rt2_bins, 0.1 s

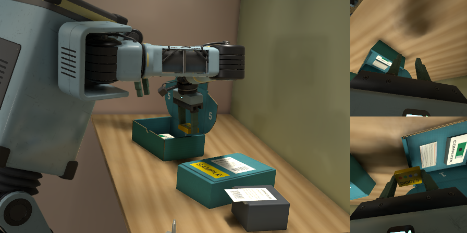R 493 -86 913, 11 -2 -99, 16 99 0, 61. L 562 257 946, 9 -25 -97, 94 35 0, 37. Base. Camera -708 -1408 1444, 63 73 -27, 77 -64 7

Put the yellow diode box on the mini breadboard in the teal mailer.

0 131 145 127 128 128 128 116 128 128 128 128 128 128 170 128 128 128
